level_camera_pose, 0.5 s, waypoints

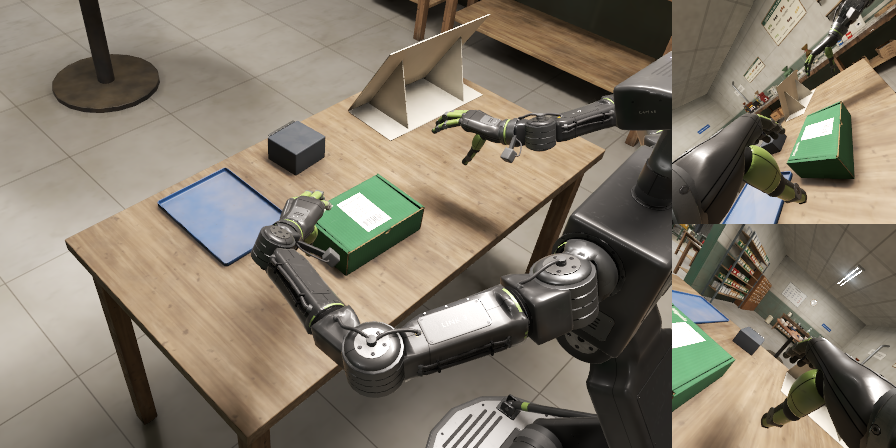R 327 926 1271, -44 84 31, -70 -54 47, 90, tips 15 -6 125, 21 100 125, 4 99 126, -13 99 122, -28 100 105. L 5 936 971, 17 86 48, -30 51 -81, 90, tips 15 6 125, 21 -99 126, 4 -99 126, -13 -99 122, -28 -99 105. Base. Camera 1921, 3 69 72, 100 -5 0
R582731568456584531430446547090t500500500i500500500m500500500r500500500l500500500 L501734493517586548470551419090t500500500i500500500m500500500r500500500l500500500 B500500500

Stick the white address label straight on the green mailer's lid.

R582732568457585531430447547090i501500500 L494731486517586548470551419090l501500500
